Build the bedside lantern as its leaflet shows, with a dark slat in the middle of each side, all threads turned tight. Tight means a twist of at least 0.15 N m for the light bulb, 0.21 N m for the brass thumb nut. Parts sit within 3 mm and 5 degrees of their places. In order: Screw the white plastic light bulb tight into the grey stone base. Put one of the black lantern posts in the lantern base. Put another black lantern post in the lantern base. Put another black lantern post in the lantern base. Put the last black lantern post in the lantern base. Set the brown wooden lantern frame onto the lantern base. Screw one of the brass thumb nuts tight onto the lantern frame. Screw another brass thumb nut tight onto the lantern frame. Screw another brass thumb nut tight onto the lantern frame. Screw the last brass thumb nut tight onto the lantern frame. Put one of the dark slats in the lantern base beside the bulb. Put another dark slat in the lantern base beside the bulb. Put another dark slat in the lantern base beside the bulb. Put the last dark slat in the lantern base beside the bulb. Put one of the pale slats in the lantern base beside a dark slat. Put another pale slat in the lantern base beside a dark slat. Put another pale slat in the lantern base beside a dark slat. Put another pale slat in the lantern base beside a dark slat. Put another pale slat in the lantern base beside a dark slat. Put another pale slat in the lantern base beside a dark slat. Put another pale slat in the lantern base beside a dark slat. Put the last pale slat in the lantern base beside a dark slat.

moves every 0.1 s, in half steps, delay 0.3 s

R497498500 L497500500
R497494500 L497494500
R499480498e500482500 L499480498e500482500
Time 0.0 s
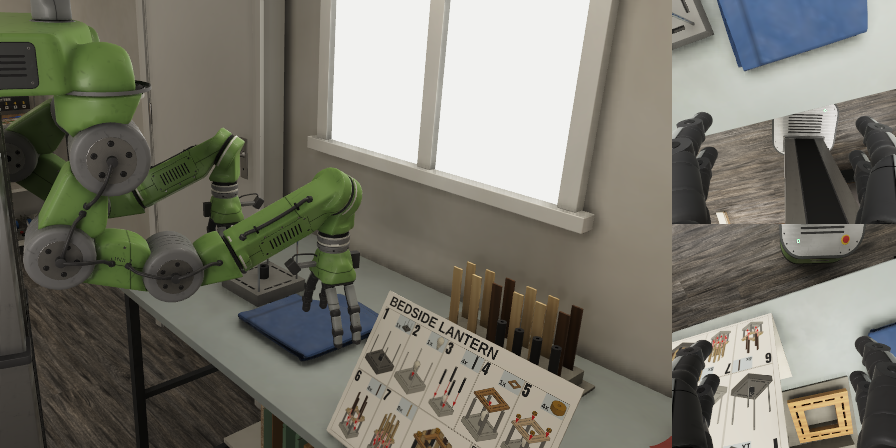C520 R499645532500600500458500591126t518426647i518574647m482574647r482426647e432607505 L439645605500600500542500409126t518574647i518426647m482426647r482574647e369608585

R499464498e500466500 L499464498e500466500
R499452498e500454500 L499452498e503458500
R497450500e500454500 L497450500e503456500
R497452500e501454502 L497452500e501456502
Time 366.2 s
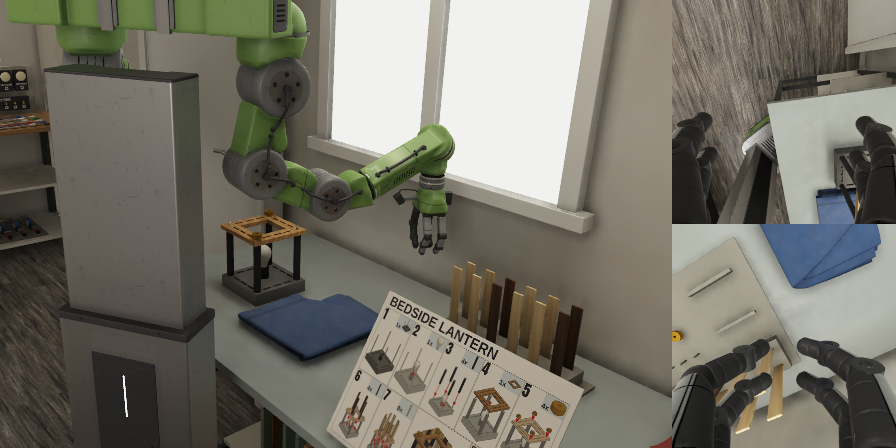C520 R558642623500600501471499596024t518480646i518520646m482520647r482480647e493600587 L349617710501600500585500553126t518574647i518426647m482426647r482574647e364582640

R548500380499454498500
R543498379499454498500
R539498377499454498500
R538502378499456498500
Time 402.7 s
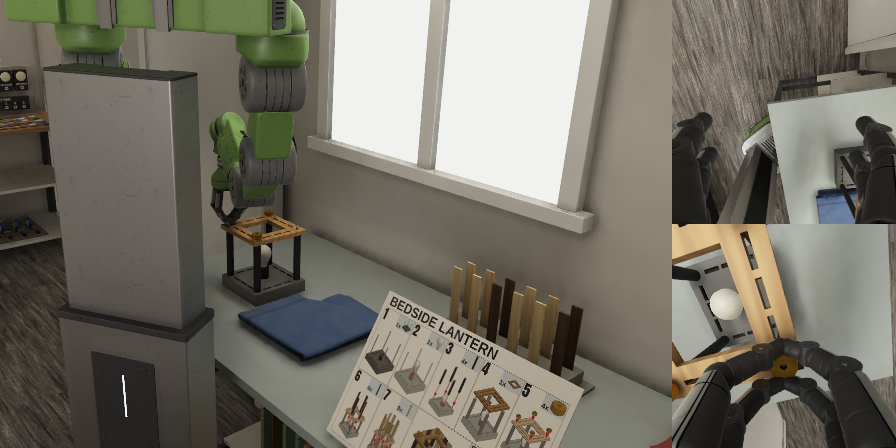C520 R428651686500600500406500465000t519497645i518503645m482503645r482497645e453606614 L348617710501600500585500553126t518574647i518426647m482426647r482574647e364582640

R500498497501602502500
R500498497501604502500
R500496497500604500500
R500496497500604500500
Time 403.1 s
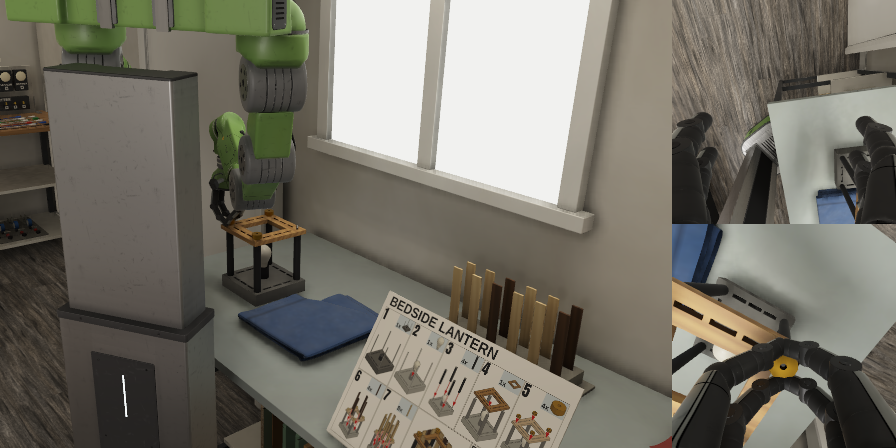C520 R428651686500600500413500549000t519497645i518503645m482503645r482497645e453608615 L348617710501600500585500553126t518574647i518426647m482426647r482574647e364582640

R500498497500604500500
R500498497501604502500
R500498497501604502500
R500496497500596500500
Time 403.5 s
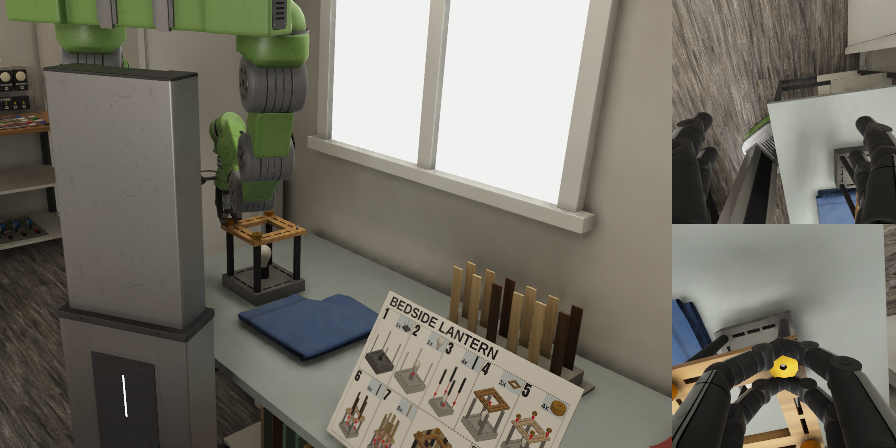C520 R428651686500600500464500593000t520497645i518503645m482503645r482497645e453609615 L349617710501600500585500553126t518574647i518426647m482426647r482574647e364582640

R500498497500560500500
R500498497500522500500
hold
hold
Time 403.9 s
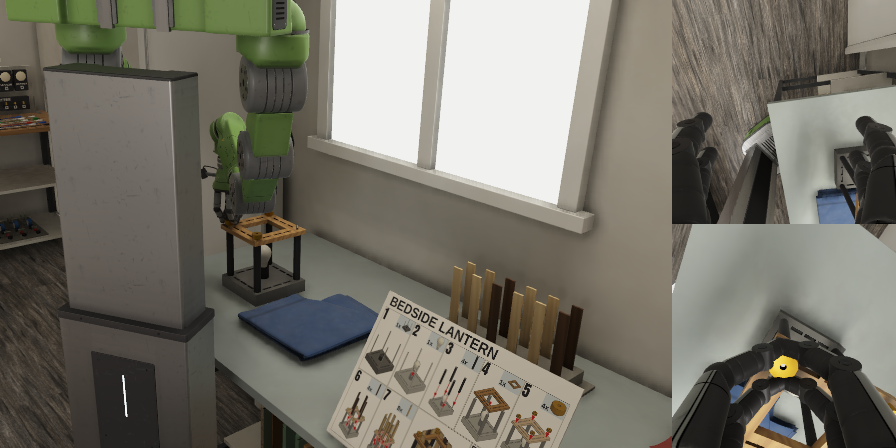C520 R428652686500600500538500593000t520497645i518503645m482503645r482497645e453610615 L349617710501600500585500553126t518574647i518426647m482426647r482574647e364582640

R500496497501498502500t499504498i500493496m500493496r500507496
R500496497501496502500t499496500i500502499m500501499r500498499
R500496497500500500500t499488501i500512501m500511501r500489501
R500496497500504500500t499486502i500515502m500514502r500486502
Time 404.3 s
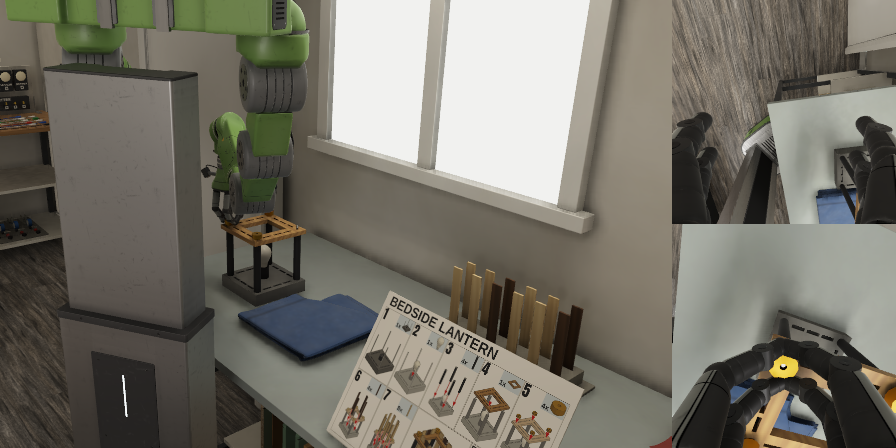C520 R428652686501600500547500588000t520497645i518503645m482503645r482497645e453610616 L348617710501600500585500553126t518574647i518426647m482426647r482574647e364582640

R500496497500500500500t499487502i500515502m500515502r500485503
R500498497500488500500t500494501i500508501r500488502
R502498499500450500500t500499500i500503500m500503500r500496500
R503498497500412500500i500499500r500501500
